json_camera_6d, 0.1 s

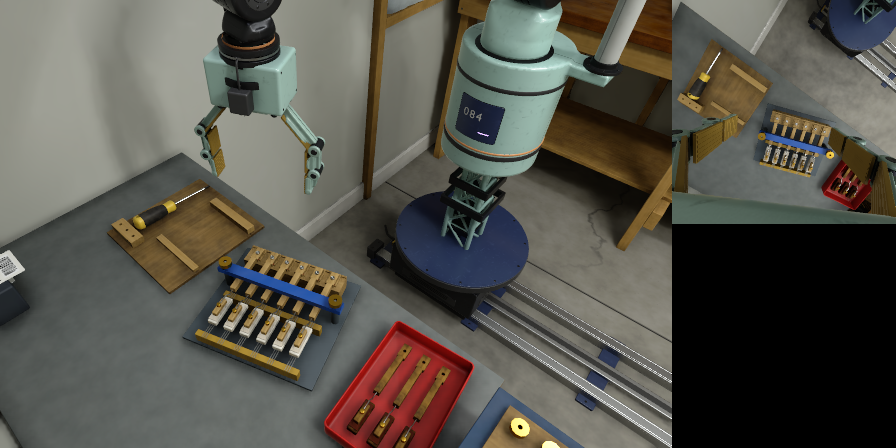R -134 -84 851, -3 71 71, 97 20 -16, 166. Base. Camera 785, 1 -70 -72
{"arm": {"position": [-0.134, -0.084, 0.851], "rotation": [0.253, -0.678, 0.690, 0.967, 0.197, -0.161], "gripper": 0.166}, "base": [0.000, 0.000, 0.000]}

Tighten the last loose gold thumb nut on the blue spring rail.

{"arm": {"position": [-0.116, -0.107, 0.849], "rotation": [0.254, -0.687, 0.681, 0.967, 0.187, -0.171], "gripper": 0.176}, "base": [0.000, 0.000, 0.000]}
